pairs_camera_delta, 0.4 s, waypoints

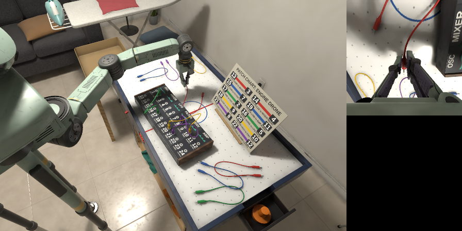R 67 -189 1224, 5 63 78, -91 34 -22, 11. Base. Camera 1660, 0 -63 -78

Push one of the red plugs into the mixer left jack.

position x=-4 y=-69 z=-89 rotation rx=-4.4 ry=-0.6 rz=-25.7 grip=-3
